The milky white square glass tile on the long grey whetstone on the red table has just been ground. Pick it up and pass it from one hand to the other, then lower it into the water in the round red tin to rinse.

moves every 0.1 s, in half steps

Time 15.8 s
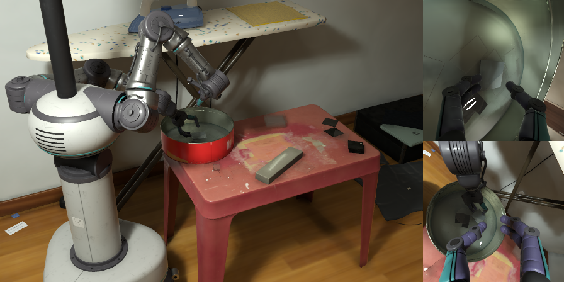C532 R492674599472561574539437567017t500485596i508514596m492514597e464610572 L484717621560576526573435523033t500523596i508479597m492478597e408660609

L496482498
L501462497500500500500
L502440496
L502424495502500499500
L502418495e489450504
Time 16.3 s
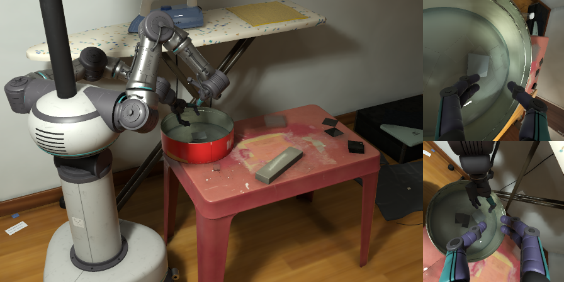C532 R492674599472561574539437567017t500485596i508514596m492514597e464610572 L484703620560576527573435522036t500524596i508477596m492477597e407651610

L502420496502498499500e488458502
L501434497
L501452497
L501474497
hold
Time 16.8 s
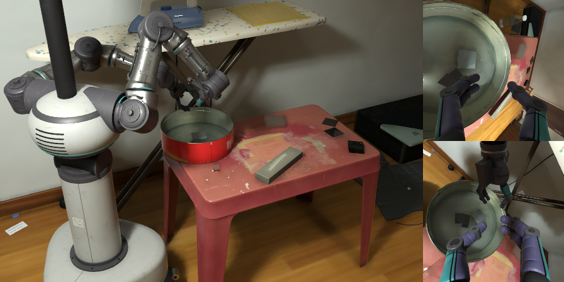C532 R492674599472561574539437567017t500485596i508514596m492514597e464610572 L484690619560575527572435523036t500524596i508477596m492477597e405643610

hold
hold
hold
hold
hold
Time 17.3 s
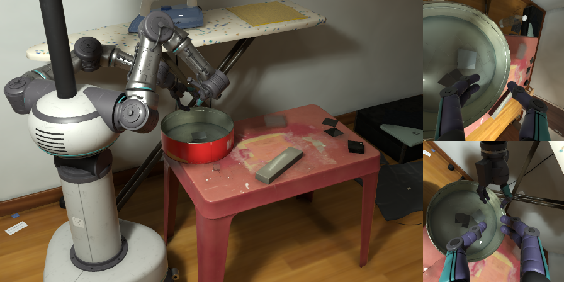C532 R492674599472561574539437567017t500485596i508514596m492514597e464610572 L484690619560575527572435523036t500524596i508477596m492477597e405643610

hold
hold
hold
hold
hold
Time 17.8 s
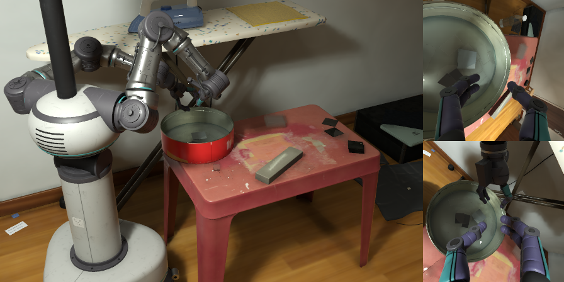C532 R492674599472561574539437567017t500485596i508514596m492514597e464610572 L484690619560575527572435523036t500524596i508477596m492477597e405643610

hold
hold
hold
hold
hold
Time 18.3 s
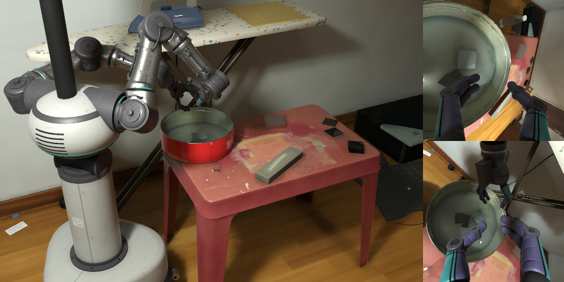C532 R492674599472561574539437567017t500485596i508514596m492514597e464610572 L484690619560575527572435523036t500524596i508477596m492477597e405643610

done
